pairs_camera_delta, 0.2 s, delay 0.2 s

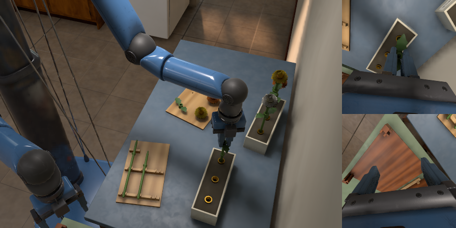R -275 268 885, 6 70 71, 80 -46 39, 94. L 171 88 1088, 0 67 74, 100 -6 5, 15. Base. Camera 1048, 0 -66 -75

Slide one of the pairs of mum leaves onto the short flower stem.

R: position x=+1 y=+0 z=+0 | L: position x=+1 y=+27 z=+30 grip=-2 | base forward=+0 left=+0 turn_left=+0.0
